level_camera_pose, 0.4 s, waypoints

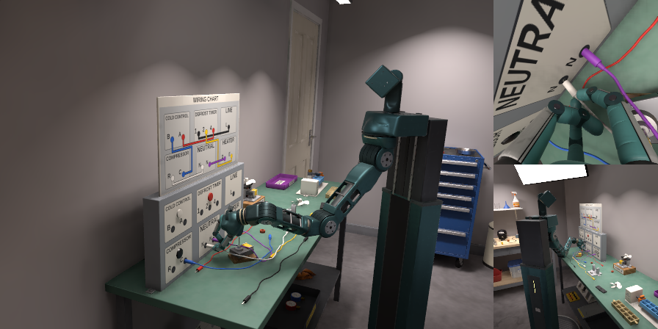R -100 601 1321, -54 82 16, 79 57 -24, 16, tips 0 29 107, 9 5 149, -8 5 149. Base. Camera 1504, 1 21 98, 100 -3 0
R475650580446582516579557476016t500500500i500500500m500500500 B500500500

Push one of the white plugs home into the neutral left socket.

R475650580446582516579557476020i480488484m520488484
